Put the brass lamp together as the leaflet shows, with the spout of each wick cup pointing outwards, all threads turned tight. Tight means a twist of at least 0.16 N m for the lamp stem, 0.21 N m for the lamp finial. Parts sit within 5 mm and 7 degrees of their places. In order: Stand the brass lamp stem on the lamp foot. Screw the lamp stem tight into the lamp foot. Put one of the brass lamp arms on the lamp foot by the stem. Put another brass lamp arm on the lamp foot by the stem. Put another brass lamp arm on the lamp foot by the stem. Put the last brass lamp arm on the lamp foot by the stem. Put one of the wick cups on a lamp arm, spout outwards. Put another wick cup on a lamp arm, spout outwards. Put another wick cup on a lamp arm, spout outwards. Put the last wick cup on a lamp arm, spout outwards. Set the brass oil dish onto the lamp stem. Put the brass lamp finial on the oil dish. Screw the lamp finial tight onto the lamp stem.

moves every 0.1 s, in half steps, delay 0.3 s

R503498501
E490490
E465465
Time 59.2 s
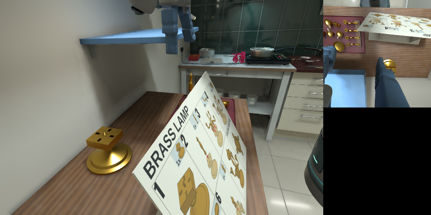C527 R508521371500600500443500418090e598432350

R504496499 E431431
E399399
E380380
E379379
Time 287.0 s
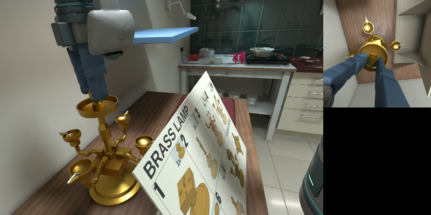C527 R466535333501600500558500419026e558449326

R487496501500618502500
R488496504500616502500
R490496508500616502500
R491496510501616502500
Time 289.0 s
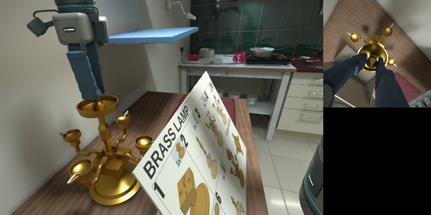C527 R463535339500600500490500600026e556452329

hold
hold
R502498500498498500500
R502498504498486500500
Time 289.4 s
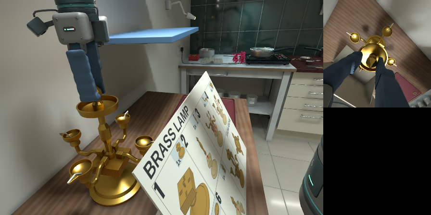C527 R463535339500600500490500600039e556452329

R497496508500468500500
R493496505502436500500
R490496498500408500500
R488498492500392500500
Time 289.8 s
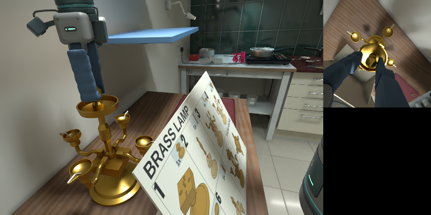C527 R463535340500600500480500598039e556453329

R491498488499388502500
R495498485499386502500
R498496484500388500500
R500496482500388500500
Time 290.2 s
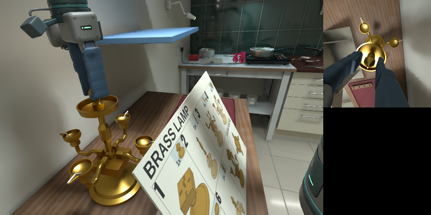C527 R460535339501600500420500561039e553455329

R502496483500388502500
R507496484500388502500
R510496485500388500500
R514498486500388500500
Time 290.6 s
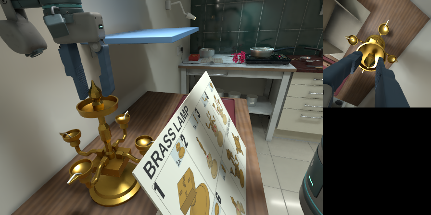C527 R459535335500600501403500475039e553455327

R515498488500388500500
R518496490500388500500
R520496493500388500500
R521496498500388500500
